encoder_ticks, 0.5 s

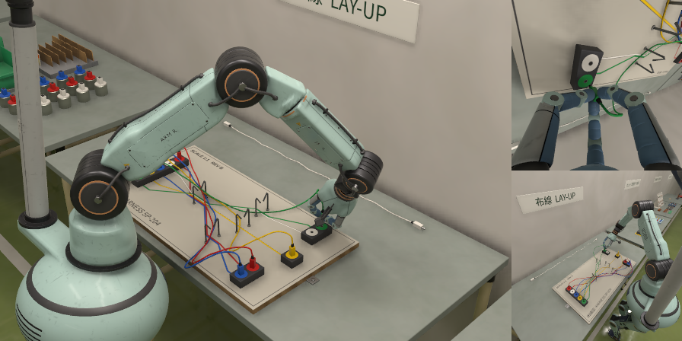R joints 39 42 90 42 65 -139, 463 -206 67, 17 57 -80, 23 77 59, 8, tips 0 -12 143, 11 3 145, -12 1 145. Torso joints 291. Base. Camera -597 -1103 1044, 58 62 -52, 73 -68 -1
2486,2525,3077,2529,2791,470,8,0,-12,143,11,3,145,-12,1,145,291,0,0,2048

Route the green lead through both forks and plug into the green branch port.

2486,2525,3077,2529,2791,471,0,0,-10,141,-1,-1,138,2,1,138,291,0,0,2048
